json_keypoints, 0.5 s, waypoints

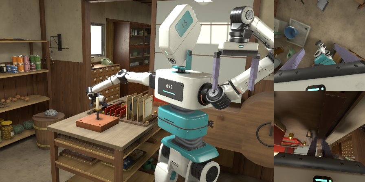R 119 -837 27, -69 -38 -61, 49 -87 0, 19. L 179 400 431, 0 0 -100, 87 -50 0, 128. Base. Camera 970 946 604, -53 -82 -22, -84 54 3
{"right": {"points": [202.2, -791.3, 100.7, 109.7, -820.1, 27.1, 128.7, -854.3, 27.0]}, "left": {"points": [179.0, 400.4, 551.1, 243.1, 362.8, 431.3, 115.0, 437.0, 430.9]}, "base": [0.0, 0.0, 0.000]}

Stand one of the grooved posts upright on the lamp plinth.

{"right": {"points": [231.4, -784.3, 142.8, 146.1, -819.8, 65.6, 153.0, -838.3, 69.1]}, "left": {"points": [179.0, 400.3, 551.1, 243.1, 362.8, 431.3, 115.0, 436.9, 430.9]}}
